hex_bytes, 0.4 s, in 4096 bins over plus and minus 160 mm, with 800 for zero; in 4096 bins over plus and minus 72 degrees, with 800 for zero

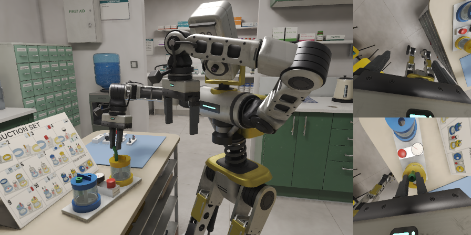R -239 347 911, -8 98 -18, -89 1 46, 19. L 8 188 651, 0 100 0, -53 0 84, 110. Base. Camera 520, 0 25 97, 100 1 0

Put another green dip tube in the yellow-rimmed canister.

7E5800883800800800FEE800800800800800800000800800800
